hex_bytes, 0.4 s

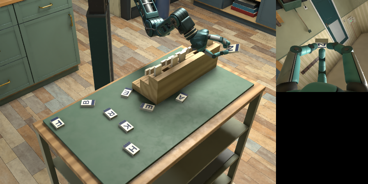R 385 673 1138, 97 18 -16, 23 -88 42, 17, tips 0 -23 152, 21 12 152, 3 -2 139. Base. Camera 1776, 0 63 78, 100 0 0

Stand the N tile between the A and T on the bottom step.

79D86C4F46A1488D18F9D8008008008008008007EE80480B800800800
